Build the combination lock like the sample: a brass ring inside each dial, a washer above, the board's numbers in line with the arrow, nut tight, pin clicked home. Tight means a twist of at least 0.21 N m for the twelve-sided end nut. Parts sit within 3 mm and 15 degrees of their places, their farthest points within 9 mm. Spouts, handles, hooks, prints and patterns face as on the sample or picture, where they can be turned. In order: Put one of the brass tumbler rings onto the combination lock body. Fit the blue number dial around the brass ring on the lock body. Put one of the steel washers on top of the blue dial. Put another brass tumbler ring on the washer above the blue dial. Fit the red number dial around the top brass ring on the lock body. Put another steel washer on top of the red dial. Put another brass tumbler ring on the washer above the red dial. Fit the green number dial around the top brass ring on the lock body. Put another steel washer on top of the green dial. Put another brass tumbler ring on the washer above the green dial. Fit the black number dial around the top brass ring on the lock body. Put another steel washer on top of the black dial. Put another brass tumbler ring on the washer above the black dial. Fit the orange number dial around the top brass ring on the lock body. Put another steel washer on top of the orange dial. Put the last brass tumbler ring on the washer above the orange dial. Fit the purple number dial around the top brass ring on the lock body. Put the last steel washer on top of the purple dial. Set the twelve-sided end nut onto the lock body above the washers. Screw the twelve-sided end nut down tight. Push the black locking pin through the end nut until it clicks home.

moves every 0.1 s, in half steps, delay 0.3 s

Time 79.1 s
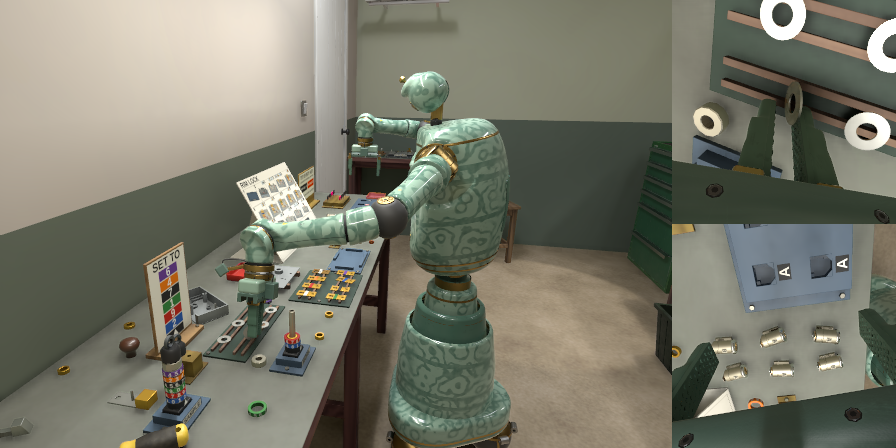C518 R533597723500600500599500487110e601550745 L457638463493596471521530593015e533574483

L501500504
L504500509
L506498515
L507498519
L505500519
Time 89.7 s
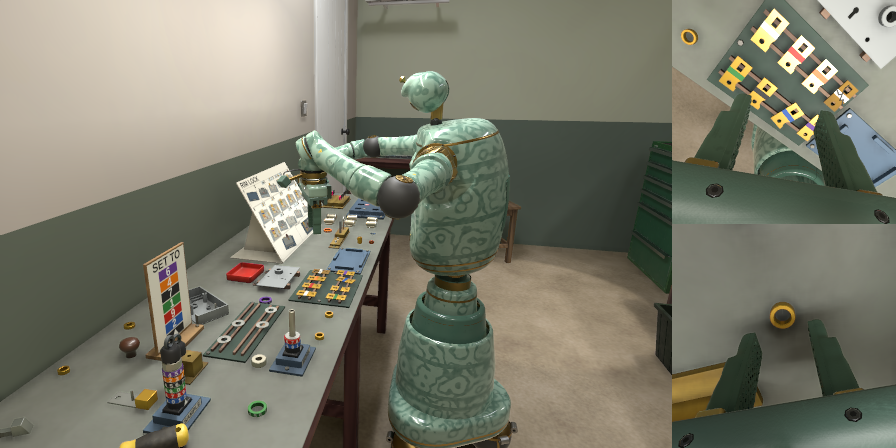C518 R474639711500600500474500403038e542566720 L489596528500600500473500596050e538561479

hold
hold
hold
hold
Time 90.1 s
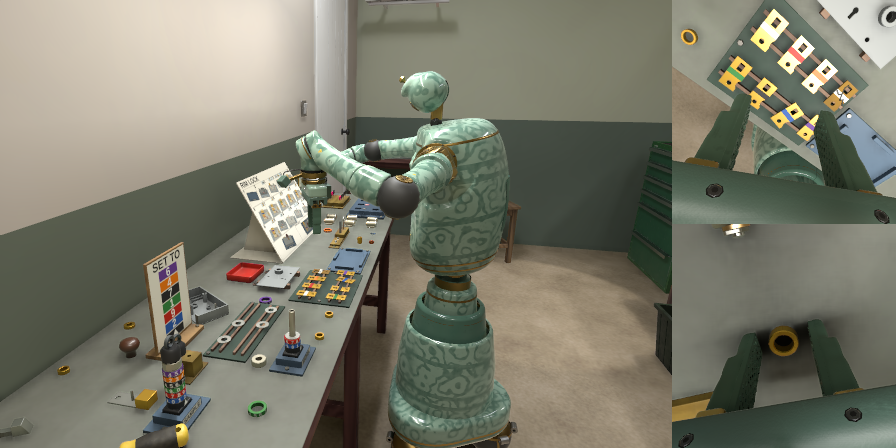C518 R474643711500600500474500403038e543569720 L489596528500600500473500596050e538561479

R500500500500500500462
hold
hold
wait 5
R502480499
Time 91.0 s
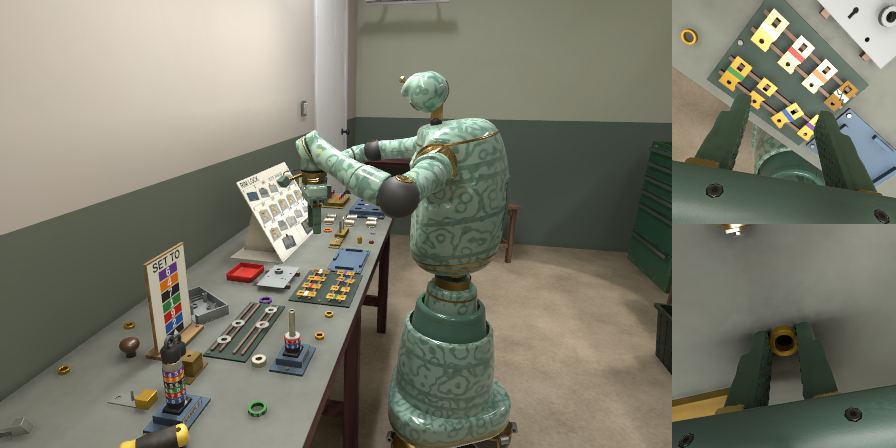C518 R474643711500600500474500403020e542569720 L489596528500600500473500596050e538561478

R503446501
R501414502
R500394500
R502384499
R503380501
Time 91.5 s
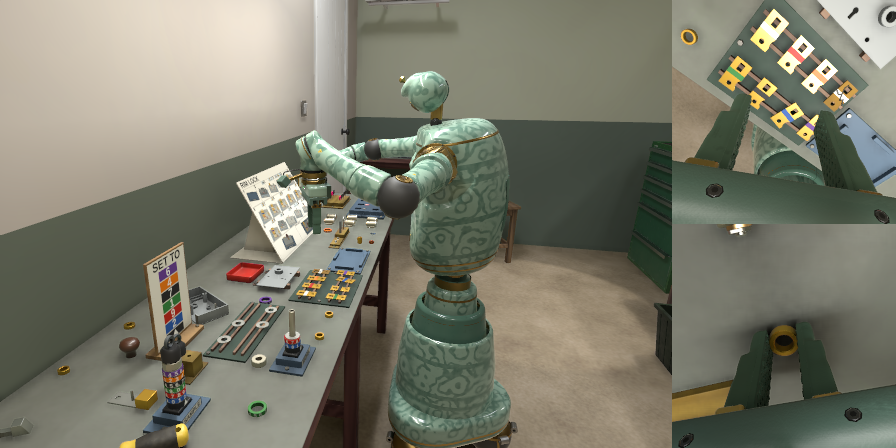C518 R474633711499600500474500403020e544564722 L489596528500600500473500596050e538561479

R505386490
R509398469
R517428438
R524464410
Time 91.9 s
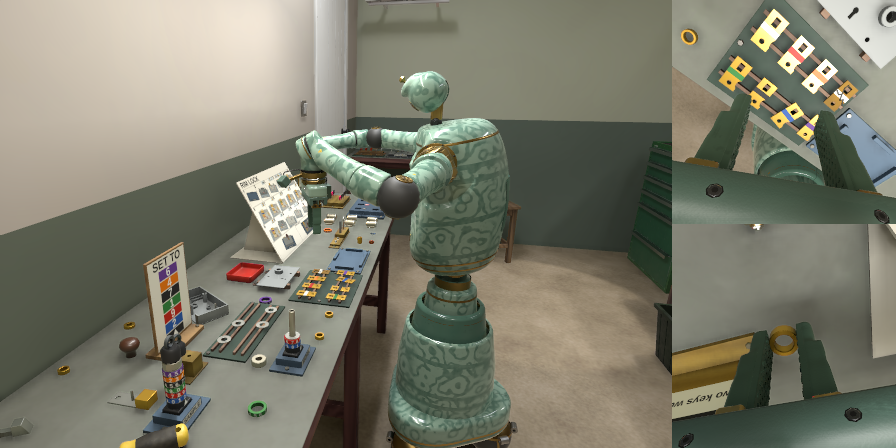C518 R474612711499600499474499403020e545551723 L489596528500600500473500596050e538561478

R529490391
R531500385499500498500
R531502384
R531502384e473494469
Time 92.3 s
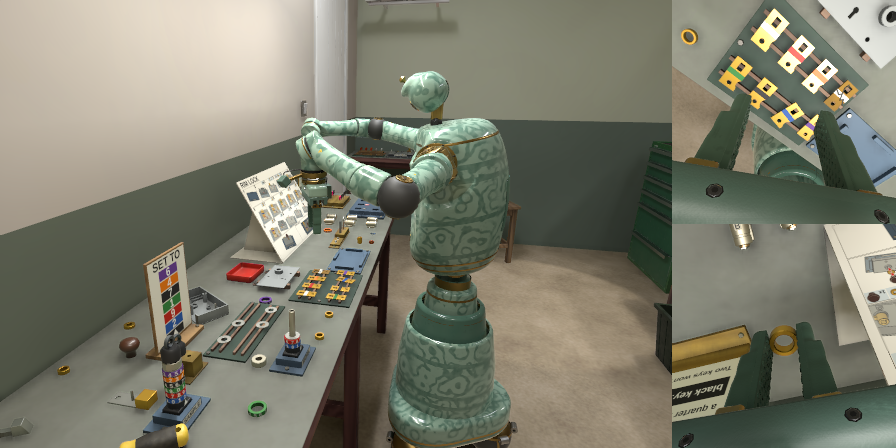C518 R477600697499600500474500403020e544545722 L489596528500600500473500596050e538561478

R531500384e469494463
R531500385
R531502385
R532500387
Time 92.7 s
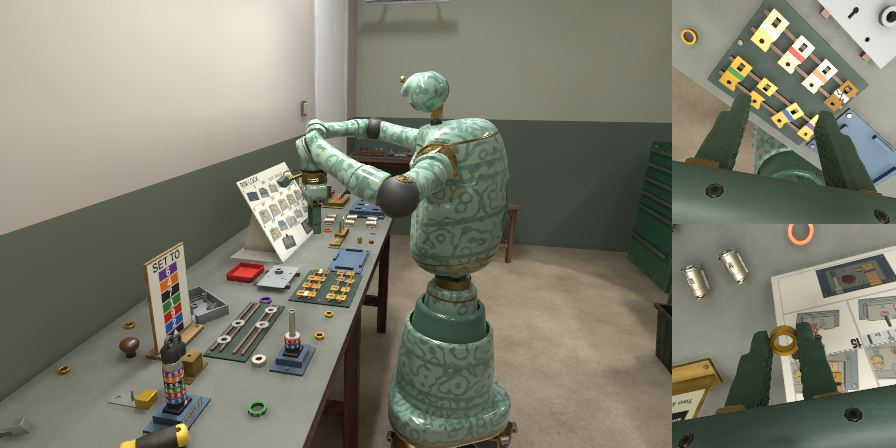C518 R484600670500600500474500403020e539545716 L489596528500600500473500596050e538561479

R531500385
R531500385
R531500385
R530500386
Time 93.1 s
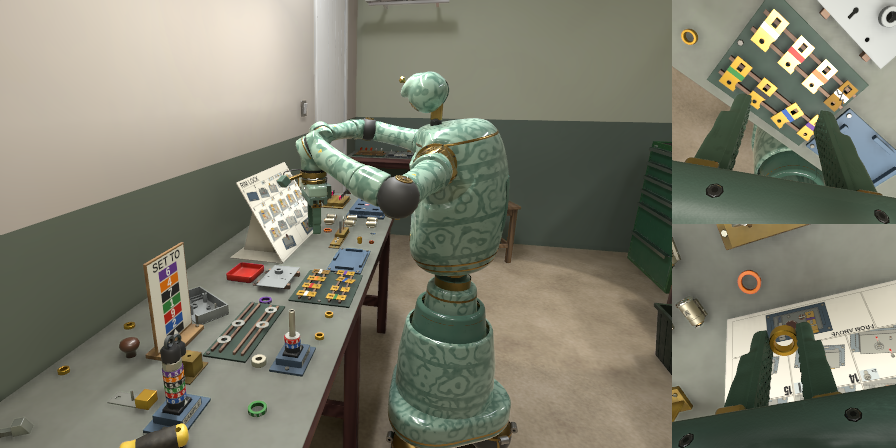C518 R490600646500600500474500403020e531545705 L489596528500600500473500596050e538561479

R530500388
R531500385
R531500385
R531500385
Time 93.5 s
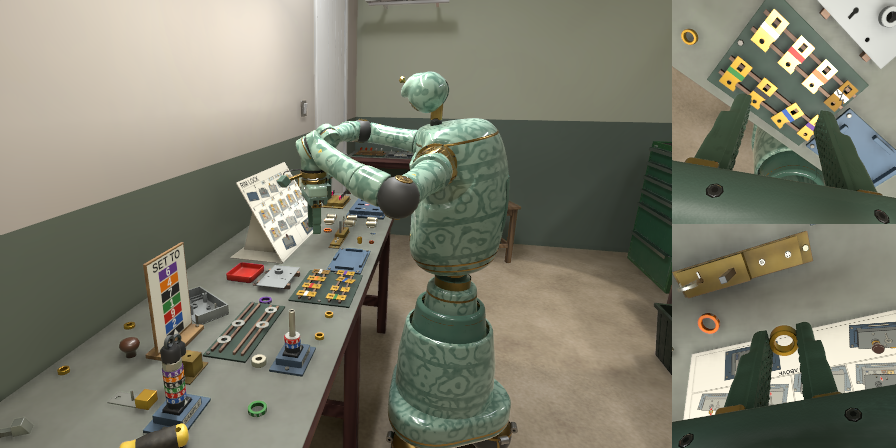C518 R496600623500600500474500403020e524546688 L489596528500600500473500596050e538561479

R529500395
R524498412
R518498440
R509498473
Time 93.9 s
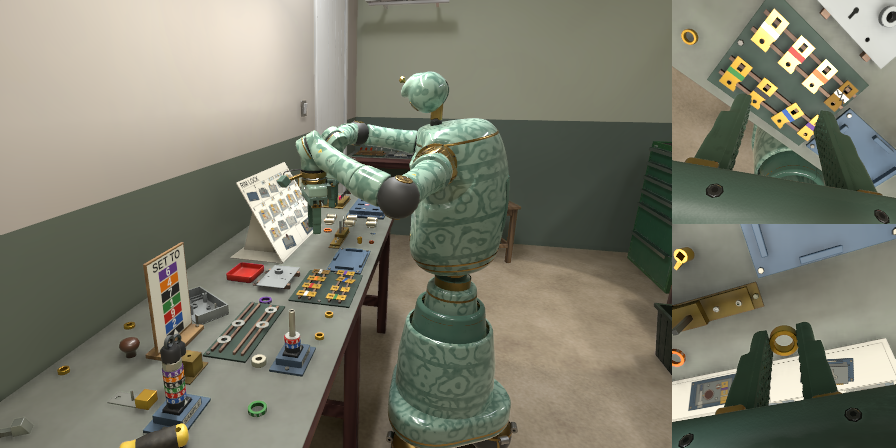C518 R501601602500600500474500403020e521546668 L489596528500600500473500596050e538561479

hold
hold
R500500500
B500501500
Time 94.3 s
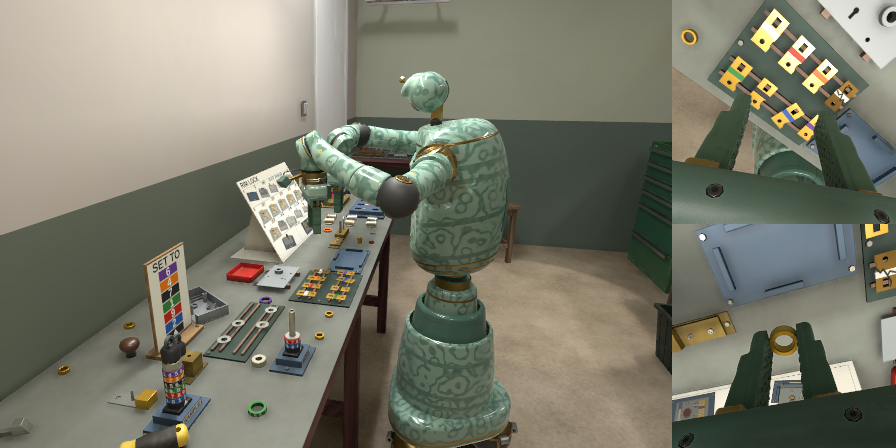C518 R504600591500600500474500403020e522546661 L489596528500600500473500596050e538561479

B501505502
B502512504
B502519506
B503524507
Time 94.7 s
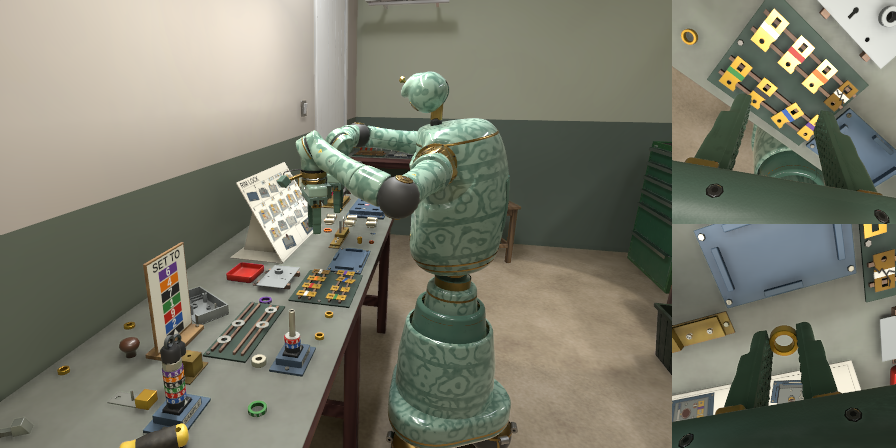C518 R504600591500600500474499403020e521546660 L489596528500600500473500596050e538561478

B503530509
B504535511
B505541512
B505545514
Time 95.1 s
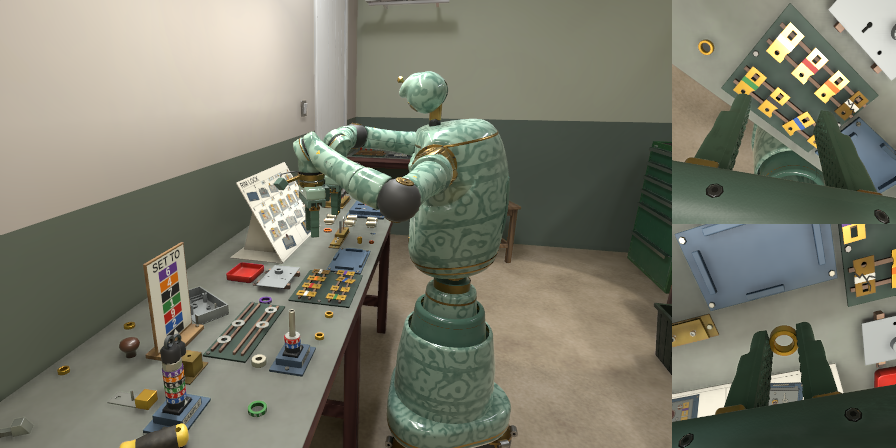C518 R501600580500600500477500403020e517546649 L487596516500600500471500596050e537561467

B505550515
B506553516
B507556517
B507558518
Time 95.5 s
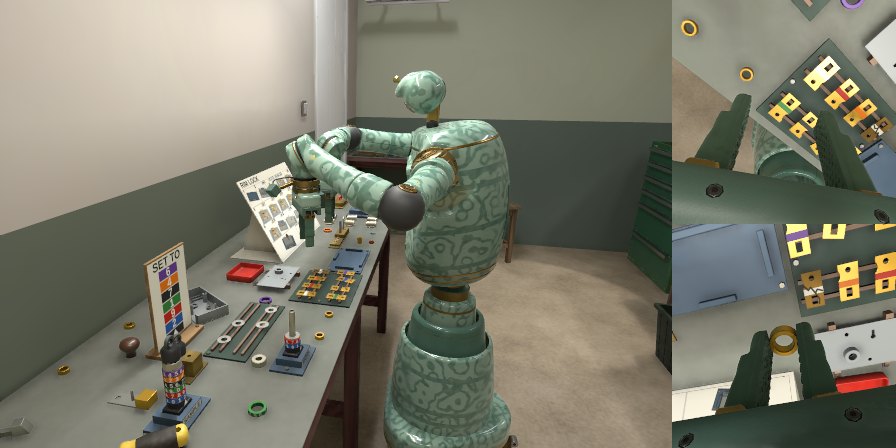C518 R496601561500600500480500402020e509546628 L484597497500600500468500595050e537561447

B506560518
B506561518
B506561519
B507560519
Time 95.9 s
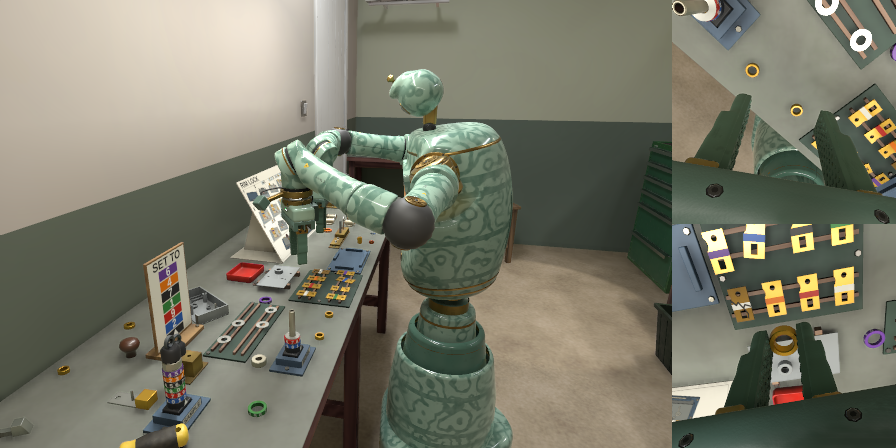C518 R491601533500600500485500401020e500546600 L482596469500600500463500593050e537561421

B507559518
B507558517
B506556517
B506553517
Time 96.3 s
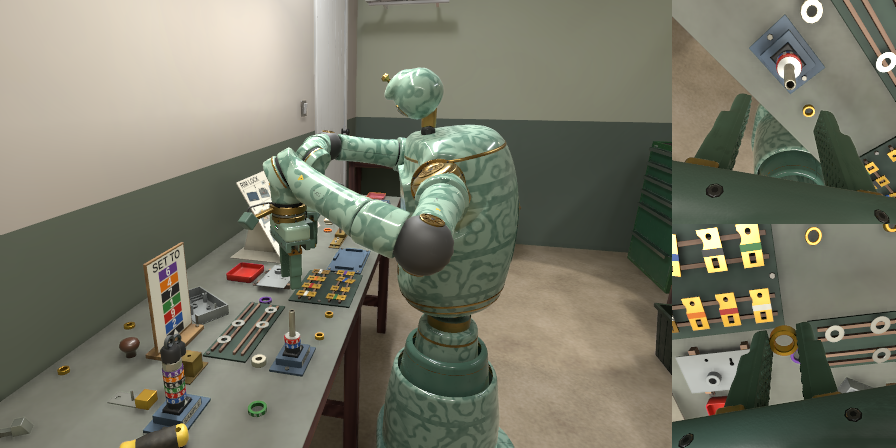C518 R486601499500600500491500400020e492546571 L481597435500600500458500591050e538561394

B505549515
B505545513
B505540512
B504535511
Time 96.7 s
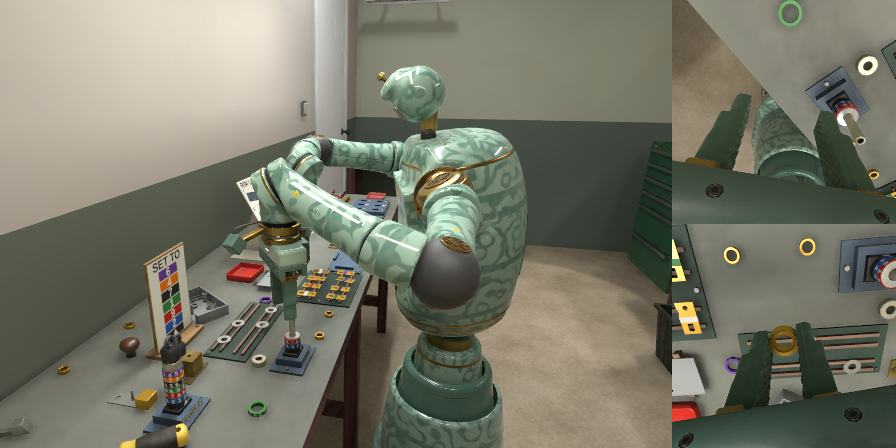C518 R484601475500600500495500400020e487546544 L482597410500600500454500589050e541561370

B503530509
B503524507
B502518506
B501511504
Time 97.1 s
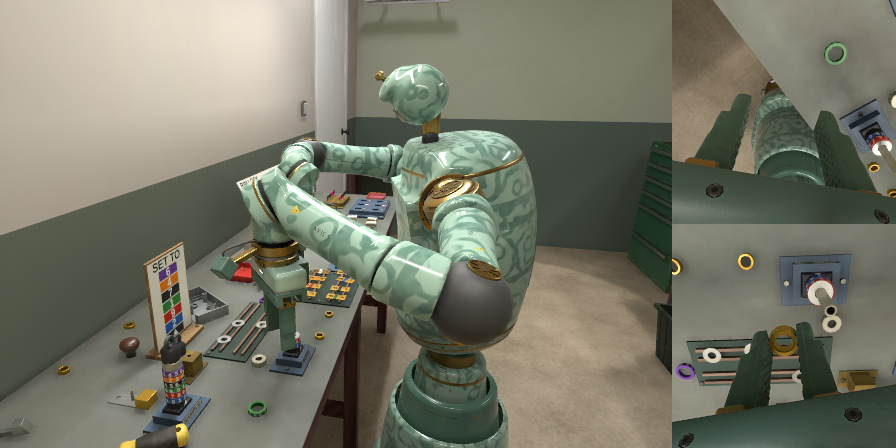C518 R483601456500600500498500400020e484546526 L483597391500600500451500587050e544561353

hold
hold
hold
hold
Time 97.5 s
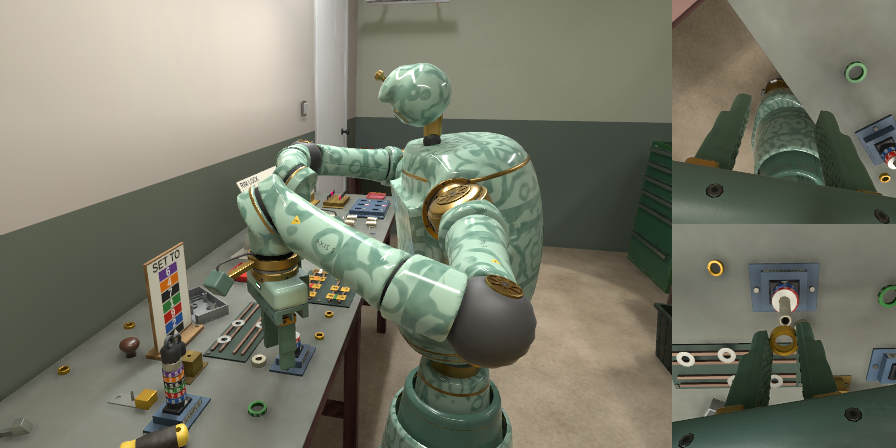C518 R483601448500600500500500400020e483546520 L484597383500600500450500587050e545561348

hold
hold
hold
hold
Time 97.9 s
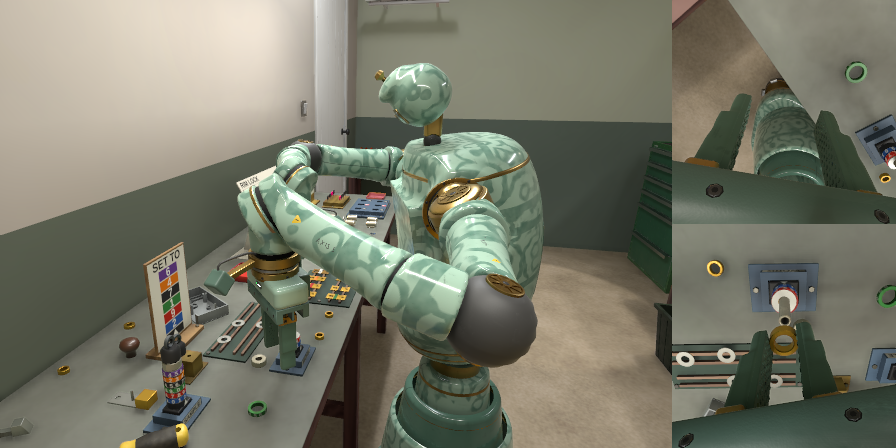C518 R483601448500600500500500400020e483546520 L484597383500600500450500587050e545561348

hold
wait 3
R493530503
R486560503
R488570502
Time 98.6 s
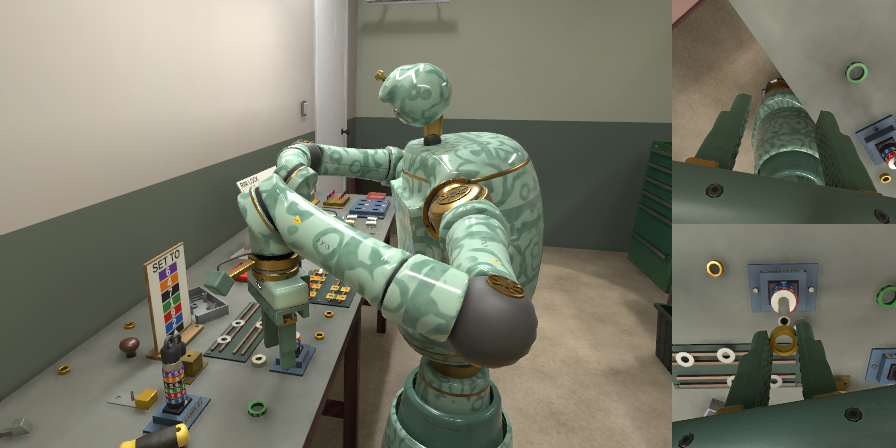C518 R483601448500600500500500400020e483546520 L484596383500600500450500587050e545561348

R494562502
R500570500
R502578499
R502568499
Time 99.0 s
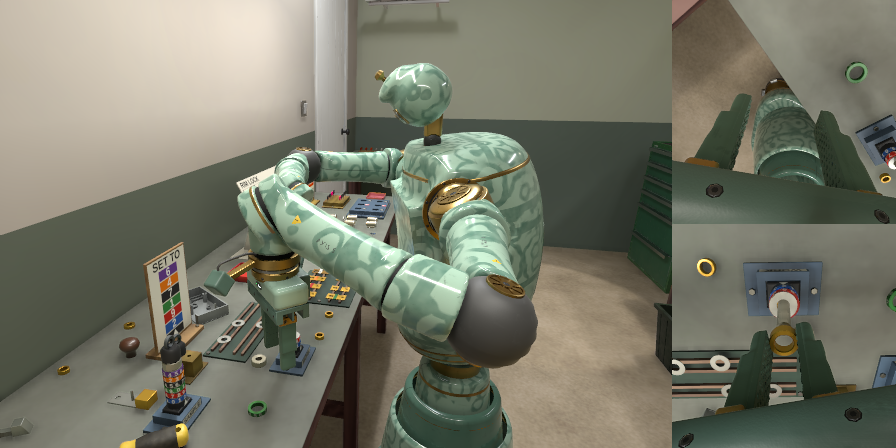C518 R481612449500600500500500400020e482554520 L484597383500600500450500587050e545561348

R500548500
R501524502
R503508501
hold
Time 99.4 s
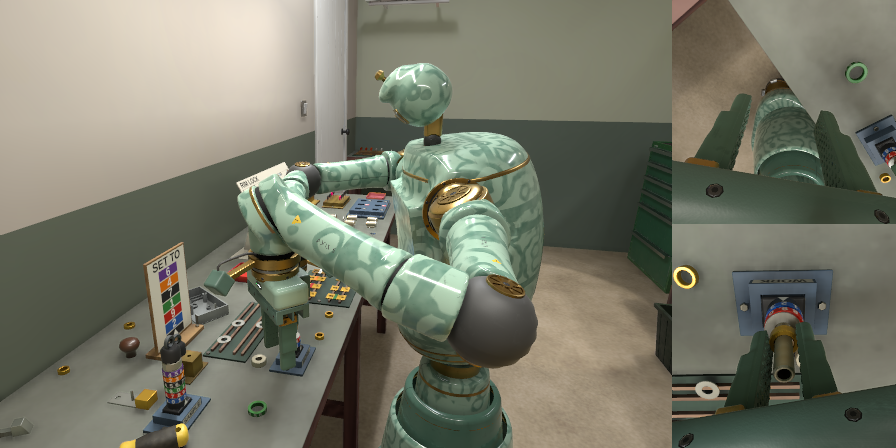C518 R481627449500600500500500400020e482563519 L484596383500600500450500587050e545561348

hold
R503506501501500497530
hold
R503504501500500500500
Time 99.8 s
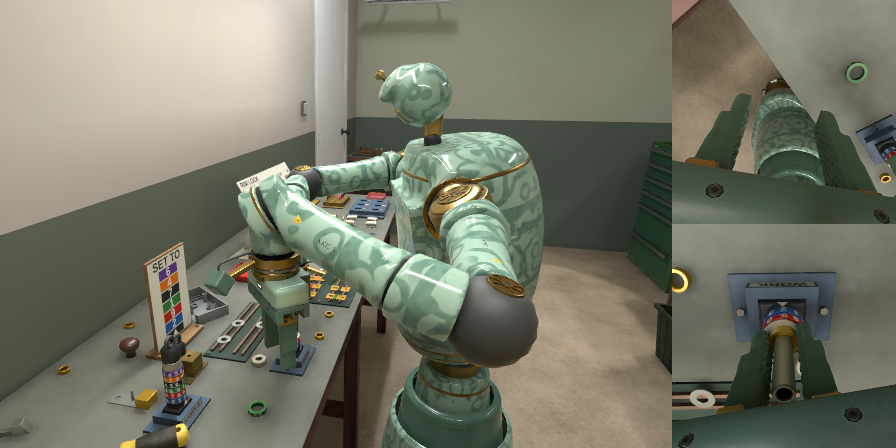C518 R481628449499600500500500400020e482563519 L484596383500600500450500587050e545561348

R500498500
R500478500 L496510512
R500446500 L483530530
R500414511 L470550550
